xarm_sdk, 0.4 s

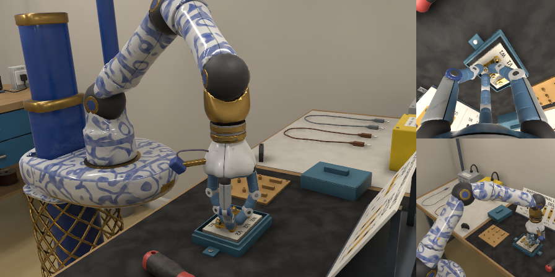R 568 -183 50, 1 0 -100, -34 94 0, 11, tips 0 -13 147, 12 7 147, -12 7 147. Base. Camera 900 -715 402, -55 78 -31, 83 56 -5
arm.set_servo_cartesian([567.9, -183.3, 50.1, -179.7, 0.2, -159.9])
arm.set_gripper_position(65)
arm.move_thumb(0.0, -12.9, 146.8)
arm.move_index(11.7, 6.9, 146.7)
arm.move_middle(-11.9, 6.7, 146.7)
base.move(0.0, 0.0, 0.0)

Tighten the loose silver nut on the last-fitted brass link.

arm.set_servo_cartesian([567.6, -184.0, 46.5, -179.7, 0.2, -164.1])
arm.set_gripper_position(0)
arm.move_thumb(0.0, -6.3, 146.8)
arm.move_index(5.8, 3.3, 146.7)
arm.move_middle(-6.1, 3.3, 146.7)
